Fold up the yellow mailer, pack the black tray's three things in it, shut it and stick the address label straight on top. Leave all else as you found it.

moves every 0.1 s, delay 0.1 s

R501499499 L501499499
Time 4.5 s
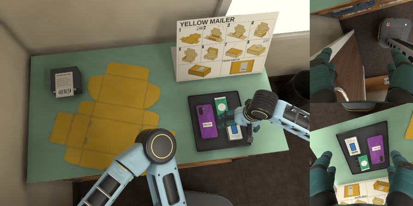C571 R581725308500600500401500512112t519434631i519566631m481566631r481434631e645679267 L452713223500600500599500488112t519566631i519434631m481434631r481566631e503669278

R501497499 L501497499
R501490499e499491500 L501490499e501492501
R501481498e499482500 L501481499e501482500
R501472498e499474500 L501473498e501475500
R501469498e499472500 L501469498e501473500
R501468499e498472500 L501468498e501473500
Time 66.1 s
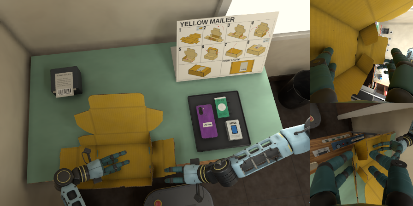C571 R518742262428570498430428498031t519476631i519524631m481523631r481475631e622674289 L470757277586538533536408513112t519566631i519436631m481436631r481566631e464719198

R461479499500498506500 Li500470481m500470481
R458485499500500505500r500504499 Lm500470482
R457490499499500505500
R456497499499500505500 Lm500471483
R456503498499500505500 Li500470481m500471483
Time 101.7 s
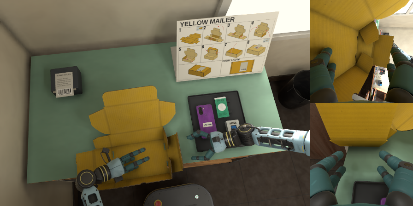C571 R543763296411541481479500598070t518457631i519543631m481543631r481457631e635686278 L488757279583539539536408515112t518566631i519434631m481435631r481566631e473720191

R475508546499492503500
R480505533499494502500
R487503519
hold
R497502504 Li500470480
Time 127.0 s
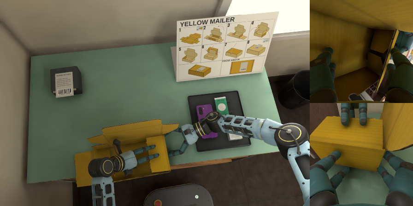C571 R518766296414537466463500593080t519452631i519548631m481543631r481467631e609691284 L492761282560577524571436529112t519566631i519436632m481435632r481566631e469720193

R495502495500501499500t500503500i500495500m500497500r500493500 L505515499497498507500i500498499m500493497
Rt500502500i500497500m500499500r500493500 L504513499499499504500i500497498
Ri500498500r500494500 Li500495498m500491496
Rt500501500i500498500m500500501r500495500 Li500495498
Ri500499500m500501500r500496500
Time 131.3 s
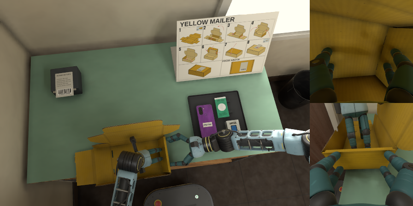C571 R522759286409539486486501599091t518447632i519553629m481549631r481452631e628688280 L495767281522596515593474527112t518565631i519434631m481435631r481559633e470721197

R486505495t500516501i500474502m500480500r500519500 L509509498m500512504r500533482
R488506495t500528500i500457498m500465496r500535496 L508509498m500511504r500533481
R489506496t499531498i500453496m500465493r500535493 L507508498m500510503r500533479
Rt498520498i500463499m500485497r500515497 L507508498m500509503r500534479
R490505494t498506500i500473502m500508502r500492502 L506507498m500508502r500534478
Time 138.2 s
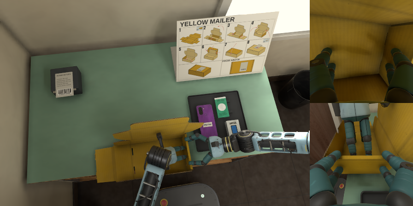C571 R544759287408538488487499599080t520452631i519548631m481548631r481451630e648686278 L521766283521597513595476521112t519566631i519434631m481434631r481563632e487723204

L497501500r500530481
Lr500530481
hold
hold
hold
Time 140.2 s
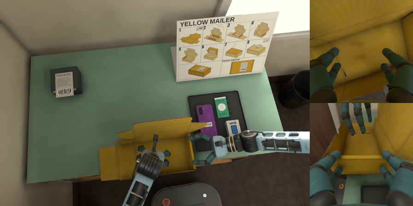C571 R544759288408539489488499599080t520452631i519548631m481548631r481451630e649687278 L501754283508595531597500474082t518547631i519449631m481448632r481550631e465713196

L467491481507523499500t500495500i500504500m500504500r500495500
L468492477506524497500t500495500i500504500r500495500
L469493476506524495500t500495500i500504500m500504500r500495500
L472493474505524494500t500495500i500504500m500504500r500495500
L474495473505523494500t500495500i500504500r500495500
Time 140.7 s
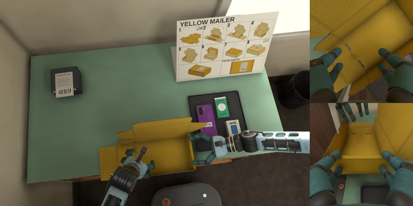C571 R544759288408539489488499599080t520452631i519548631m481548631r481451630e649687278 L489751276521591535584502446070t518541631i519454631m481452632r481544631e451699185

L478496473505523494500t500495500i500505500m500504500r500495500
L482498472505523494500t500495500m500504500r500495500e499474475
L486500470505523494500t500495500i500505500r500495500e511489474
L490502467505523493500t500495500i500505500m500504500r500495500e522502473
L493503464505524493500t500495500i500505500m500504500r500495500e529511474
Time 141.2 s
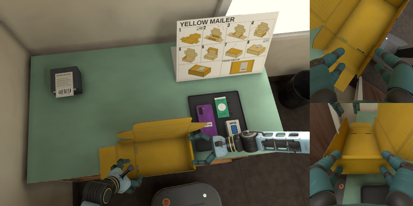C571 R544759288408539489488499599080t520452631i519548631m481548631r481451630e649687278 L480749263542586531559500419056t518532631i519460631m481457631r481537631e449685171

L496505463504524492500t500495500i500505500m500504500r500495500e530514479
L496507465503523490500t500495500i500505500m500504500r500495500e521511487
L495512469503522488500t500495500i500505500m500504500r500495500
L493523478503519486500t500495500i500505500m500505500r500495500
L492535486503516484500t500495500i500505500m500505500r500495500
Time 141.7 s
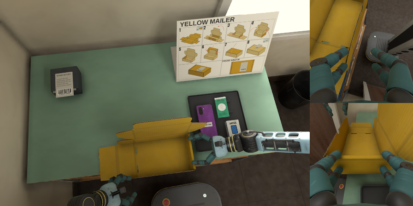C571 R544759288408539489488499599080t520452631i519548631m481549631r481451630e649687278 L478751249559578521532501405043t518526631i519467631m481462632r481531631e457688165

L492539492502511485500t500495500i500505500m500505500r500495500
L494535496502507488500t500495500i500505500m500505500r500495500
L496523498t500495500i500506500m500505500r500495500
L499512499t500495500i500506500m500505500r500495500
Lt500495500i500506500m500506500r500495500
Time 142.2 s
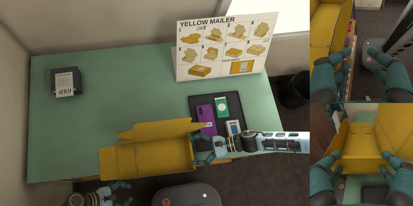C571 R544759288408539489488499599080t520452631i519548631m481549631r481451630e649687278 L476764245575564513517500401028t518518631i519474631m481469632r481524631e456695173

Lt500495500i500506500m500506500r500495500
Lt500495500i500506500m500506500r500495500
Lt500495500i500506500m500506500r500495500
Lt500495500i500506500m500506500r500495500
Lt500495500i500506500m500506500r500495500
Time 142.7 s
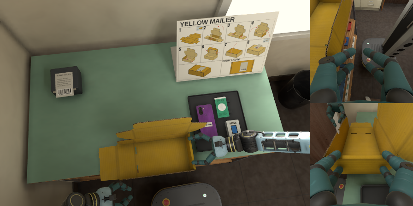C571 R544759288408539489488499599080t520452631i519548631m481549631r481451630e649687278 L476765245575564513517500401010t518510631i519483631m481477632r481516631e456696174

L498501501t500495500i500506500m500506500r500495500
L498501502i500506500m500506500r500495500
Li500506500m500506500r500495500
Li500506500m500506500r500495500
Li500506500m500506500r500495500
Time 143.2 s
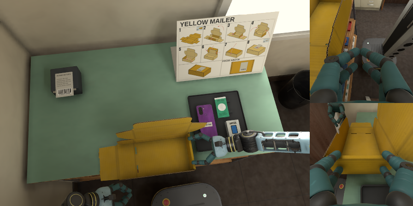C571 R544759288408539489488499599080t520452631i519548631m481549631r481451630e649687278 L475765246575564513517500401000t518505631i519490632m481486632r481509631e456696174

Li500505499m500506500r500496500
Lm500506500
L498501504500500499500t500498499i500505498m500503499r500498499
L495502514500501498500t500496498i500508497m500505497r500495498
L491503525500501497500
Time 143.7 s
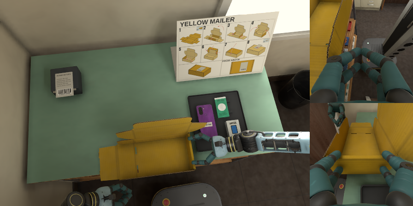C571 R544759288408539489488499599080t520452631i519548631m481549631r481451630e649687278 L475766246575564513517500401000t518506632i519492632m481492632r481506631e456696174

L490504534501502497500t500495498i500508497r500495498
L492504538500503499500m500505498
L496503540500505503500
L500502538499506508500t500496498
L506501533499507515500i500507497
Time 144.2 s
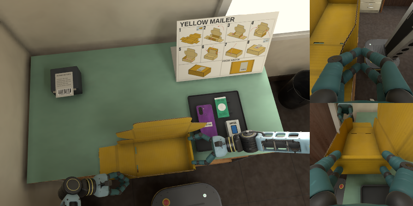C571 R544759288408539490488499599080t520452631i519548631m481549631r481451631e649687278 L472767259578562510513500401000t518505632i519493632m481492631r481505631e452701188

L511500527499508519500
L514499521500509522500t500497498i500506497
L514498516500510522500m500504498
L512498511501512520500i500505497
L510498507503515518500r500496498
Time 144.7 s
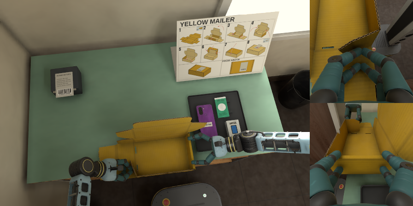C571 R544759288408539490489499599080t520452631i519548631m481549631r481451631e649687278 L476768269560580500500500400000t518506631i519494632m481492631r481505631e449701197

L508499504504517516500
L507499503505518515500t500497499i500505498
L506499502505519514500i500504498
L506499502505520512500
L507500502505521510500
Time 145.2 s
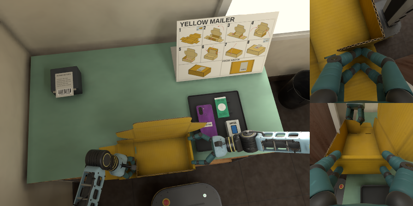C571 R544759288408539490488499599080t520452631i519548631m481548631r481451631e649687278 L479767271537593493474503404000t518506631i519494631m481492631r481504631e447700202

L508499502505522508500
L510498504505522506500t500498498
L513496505505523504500
L517494506504523503500
L519493506504524503500t500498499i500504498r500497498
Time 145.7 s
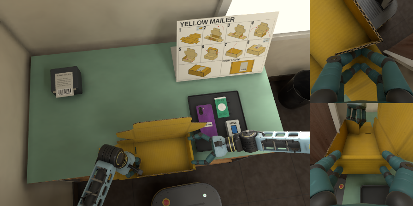C571 R544759288408539489488499599080t520452631i519548631m481548631r481451631e649687278 L482767273524597490444506417000t518506630i519494631m481492631r481504631e447701207

L520494505503524503500m500504498
L519495504503524503500
L519497502503523503500
L518498501502523503500
L516499498502523503500i500503498
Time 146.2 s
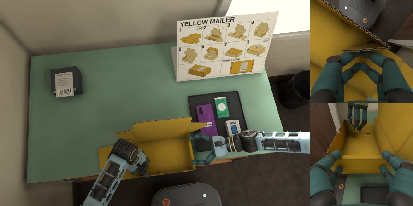C571 R544759288408539489488499599080t520452631i519548631m481548631r481451631e649687278 L490765275516598488419506441000t518507630i519494631m481492630r481505630e449703213

L514499497502521503500
L511499495502517502500t500498499
L507500495501512502500
L504500496501507501500
hold
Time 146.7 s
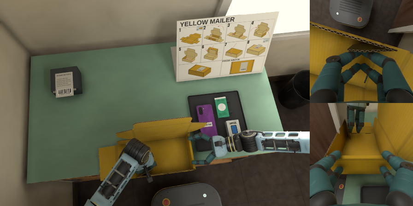C571 R544759288408538489488499599080t520452631i519548631m481548631r481451631e649687278 L494765274509599487407504463000t518507630i519494630m481492630r481505630e450703216

hold
L500500500
Lt500492497i500513494m500513494r500487494
Lt500487494i500519490m500519490r500481490
L498500501499496499500t500484492i500523486m500522487r500478486
L496500503499492499500t500482490i500527483m500526484r500475483
L492500504499486498500t500480488i500531479m500530480r500472480
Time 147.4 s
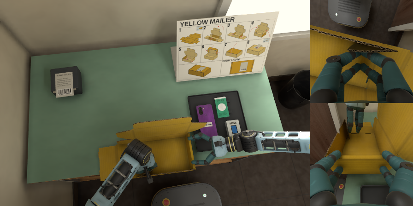C571 R544759288408539489488499599080t520452631i519548631m481548631r481451631e649687278 L495765273509599487407504465000t518505630i519495630m481493630r481503630e450703216

L489500505498481498500t500477486i500534475m500533477r500469476
L486500504498478497500t500475484i500537471m500535473r500466472
L484500503498476497500i500536471
L483500502498476497500t500482489i500529480m500527481r500473481
L483500501498476497500t500488493i500521487m500519488r500482488
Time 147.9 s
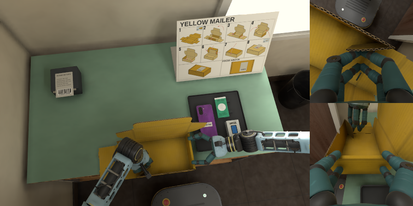C571 R544759288408539489488499599080t520452631i519548631m481548631r481451631e649687278 L490765275516598488421506439000t518504629i519495630m481493630r481503630e449702213

L482500501498476497500t500494497i500512494m500510494r500491494
L481500500499476497500t500501500i500502499m500500499r500501499
L480500500498476496500m500500499
L480499500498476496500i500502499
L479499501497477495500t500499499
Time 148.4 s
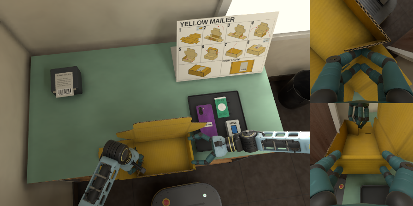C571 R544759288408539489488499599080t520452631i519548631m481548631r481451631e649687278 L483765276524597492444507417000t518507630i519494630m481492630r481505629e447701208

L479499501498477495500
L478498501498477494500t500502501i500497501m500497502r500503502
L478498501498477493500t500503501m500498502e499498487
L478498501498478491500i500498501r500502502
L479499501498479489500t500500501i500500501m500501500r500500501
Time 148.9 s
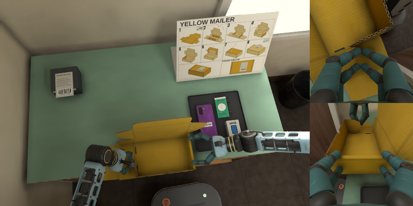C571 R544759288408539489488499599080t520452631i519548631m481548631r481451631e649687278 L474764276534594498476507403000t518508631i519492631m481490631r481507631e445698203

L480499500498480487500t500499500i500501500m500503500r500499500
L481499500498481486500t500498500i500502500m500504500r500498500
L482499500498481485500t500498498i500504497m500504498r500496497
L482499501498482484500t500488493i500520488m500519489r500480488
L482499501499483483500t500479487i500533476m500532477r500467476
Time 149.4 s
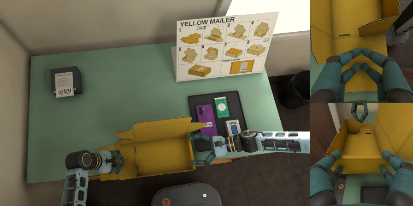C571 R544759288408539489488499599080t520452631i519548631m481548631r481451631e649687278 L465763277552585509509505401000t518508630i519494630m481493631r481506631e447699198

L482500502499484482500t500477485i500534473m500534473r500465472
L480501508501484482500t500484490i500526482m500526482r500473481
L479503516503485482500t500490495i500517489m500517489r500482489
L477506532505487484500t500497498i500508495m500508495r500491495
L478509546505489486500t500503501i500498500m500498500r500501500
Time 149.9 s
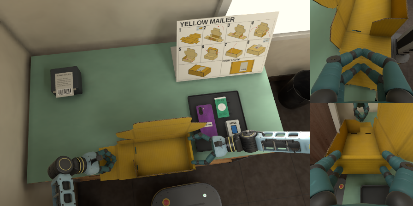C571 R544759288408539489488499599080t520452631i519548631m481549631r481451631e649687278 L457763281569569523532500405000t518506629i519496629m481494629r481504629e450703203

L483509559504493490500t500503501
L491507565503496494500r500501499
L508504557502503497500t500499499i500503498m500504498r500497498
L524503542501509499500t500487493i500519488m500519488r500481487
L531503525500513500500t500478486i500531476m500531476r500469476
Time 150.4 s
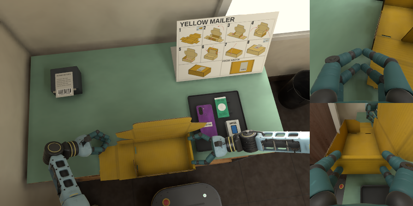C571 R544759288408539489488499599080t520452631i519548631m481548631r481451631e649687278 L454766304576557530537500407000t518508629i519495629m481492629r481505629e455702235

L529502513500512501500t500479486i500531475m500531475r500469474
L520501506500509501500t500486491i500523484m500523484r500477483
Lt501492496i500514491m500514491r500486491
Lt501499499i500505497m500505497r500495497
Lt500505502i500496502m500496501r500504501
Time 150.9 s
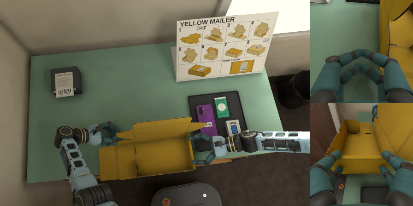C571 R544759288408539489488499599080t520452631i519548631m481548631r481451631e649687278 L463767308579557520525500403000t518507627i519496627m481493628r481504627e458700242

Li500495502m500496502r500504502
Lm500496501
Lt500492497i500510495m500510495r500490495
Lt500481490i500526483m500526483r500474482
L501499499t500475485i500534473m500535474r500466473
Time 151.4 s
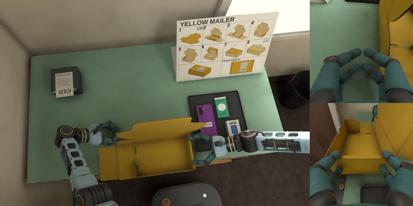C571 R544759288408539489488499599080t520452631i519548631m481548631r481451631e649687278 L463767308579557520524500403000t518508628i519496628m481492628r481504628e458700242

Lt500482489i500526480m500527481r500473480
Lt500488494i500518488m500519489r500482488
Lt500495498i500509495m500510495r500490495
Lt500501501i500500501m500501500r500499500
Lt500504502i500495502m500496502r500504502
hold
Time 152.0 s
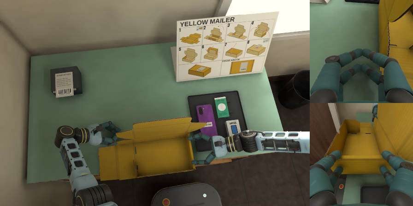C571 R544759288408539489488499599080t520452631i519548631m481548631r481451631e649687278 L463767308579557520524500403000t518509629i519495628m481492628r481505628e458700241

L501500496500502500500t500500499i500500499m500501499r500499499
L503500488500505500500t500487493i500518489m500518489r500482489
L505500478500509502500t500477486i500531476m500531477r500469476
L509500469499510504500i500530477m500530477r500470476
L513501464499508507500t501486492i500522485m500522485r500478484
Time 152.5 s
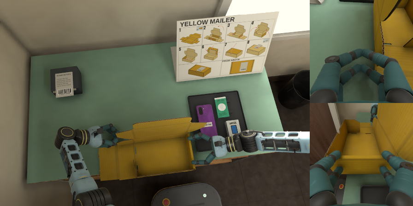C571 R544759288408539489488499599080t520452631i519548631m481548631r481451631e649687278 L464767304580558515518500402000t518506627i519497626m481493627r481503627e458702239

L517501464498502511500t501492496i500513492m500514492r500487491
L521500467497497515500t500499500i500504498m500505498r500496498
L522499473496493519500t500505503i500495503m500495503r500505503
L522498480496491520500t500505502r500504502
L519498487496489520500i500496502m500496502
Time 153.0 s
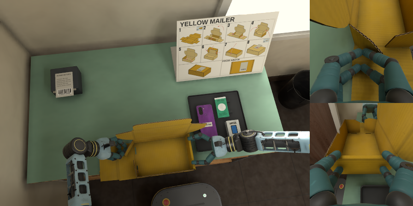C571 R544759288408539489488499599080t520452631i519548631m481549631r481451631e649687278 L470768291566574512519499402000t518509629i519494628m481491628r481506628e454707215

L517497491495487518500t500494497i500510495m500511495r500489495
L514498495494484516500t500482491i500526483m500527483r500474483
L511498497494482514500t500476485i500534473m500535473r500466473
L509499499493480513500t500482489i500526480m500527480r500473480
L509499499493479510500t500489494i500518488m500519488r500482488
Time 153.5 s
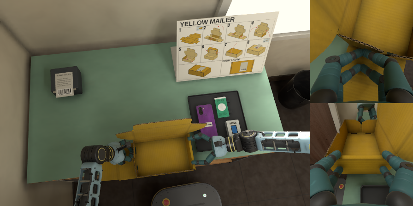C571 R544759288408539489488499599080t520452631i519548631m481549631r481451631e649687278 L476767288539590517542499409000t518506627i519497627m481494627r481503627e452706203

L511499499494477508500t500495498i500509495m500510495r500491495
L514498498495476505500t500502501i500500499m500501500r500499500
L520494497497476502500t500505502i500495502m500496502r500504502
L524492497499476500500r500504502
L524493498500475498500r500503501
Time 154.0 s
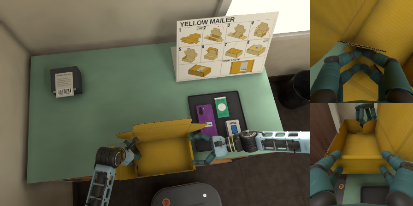C571 R544759288408539489488499599080t520452631i519548631m481548631r481451631e649687278 L481766287527594521567497426000t518509629i519494628m481491629r481506628e455707201

L522495500502475497500t500494498i500509496m500509496r500491496
L518498501503475495500t500488495i500517491m500517491r500484491
L516499501504476495500t500487495i500518491m500518491r500482491e519508484
L513499502505476495500
L511500503505476496500t500487494i500520489m500521489r500480488
